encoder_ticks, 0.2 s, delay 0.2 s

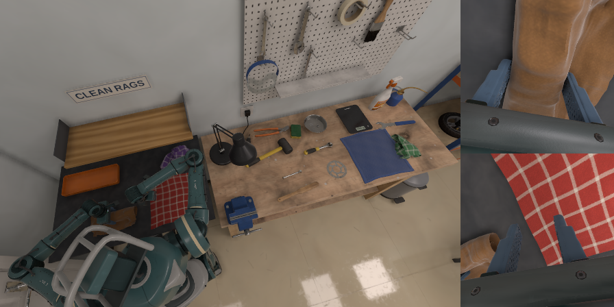R joints 98 33 -91 126 -97 94 -54, 376 -96 131, 25 -7 -97, -55 -83 -8, 40. L joints 88 38 -101 104 85 -79 -43, 444 146 17, 0 1 -100, -94 33 0, 61. Torso joints 423. Base. Camera -163 -303 1218, 41 -23 -88, -55 -83 -4
3165,2423,1010,3477,949,3112,1435,40,3053,2479,896,3226,3018,1150,1556,61,423,0,0,2048

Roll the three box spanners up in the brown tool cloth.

3165,2423,1010,3477,949,3112,1435,40,3051,2479,895,3226,3017,1151,1556,55,423,0,0,2048
